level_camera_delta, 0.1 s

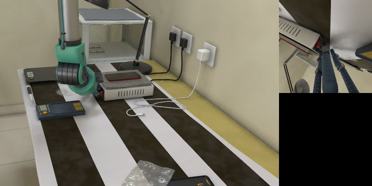R -148 544 1217, 15 56 82, -27 82 -51, 35. Camera 1242, 3 41 91, 100 -7 0

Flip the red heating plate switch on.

R499500499500500500501
